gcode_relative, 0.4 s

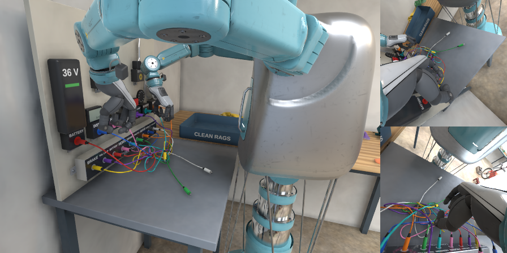R 479 -65 175, 22 -9 -97, -88 41 -24, 12, tips 18 28 106, 17 66 107, 7 43 74. L 438 313 240, 18 28 -94, 13 94 31, 13, tips 18 -28 106, 18 -66 108, 6 -44 74. Base. Camera 119 744 429, 27 -92 -30, -96 -29 4

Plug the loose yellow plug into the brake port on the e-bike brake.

T1 G91 G1 X-16.3 Y3.5 Z-13.0 A-6.8 B-1.2 C14.6 S11.8
T2 G91 G1 X0.0 Y0.0 Z0.0 A0.0 B0.0 C0.0 S12.3
